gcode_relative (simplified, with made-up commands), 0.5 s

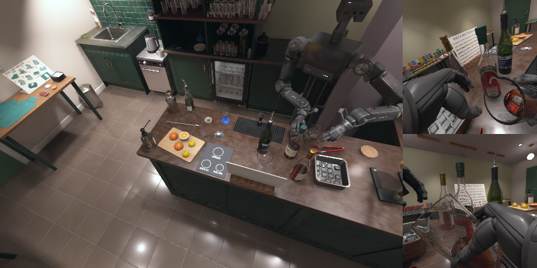R 472 149 115, 51 65 -57, 86 -33 39, 81, tips 12 -14 102, 17 81 107, 3 80 107, -11 80 104, -24 81 89. L 484 267 187, 8 -41 -91, -100 -1 -9, 40, tips 13 -13 104, 20 -65 105, 5 -66 105, -8 -34 55, -18 -33 49. Base. Camera 1396 332 1141, -36 -50 -79, -73 68 -10

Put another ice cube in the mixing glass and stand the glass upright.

T1 G91 G1 X0.4 Y-0.1 Z-0.1 A0.0 B0.0 C0.0 S67.6
T2 G91 G1 X50.4 Y63.6 Z-52.6 A18.2 B4.8 C20.2 S40.4
T2 M100 (little) 0.6 0.1 0.9
